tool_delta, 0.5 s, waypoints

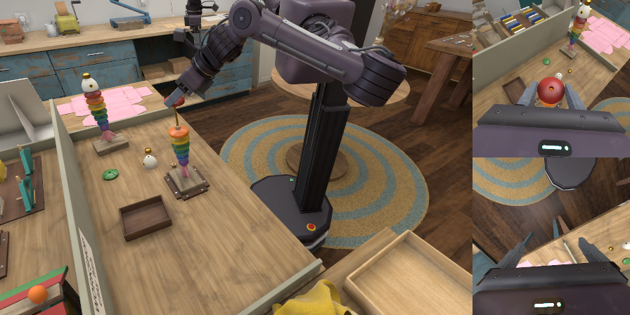R -173 318 1225, -1 100 0, 12 1 -99, 110. L -168 309 663, -69 71 16, 23 0 97, 55. Camera 626, 0 61 79, 100 0 0

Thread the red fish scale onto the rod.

R500500500 L459500540500500500492
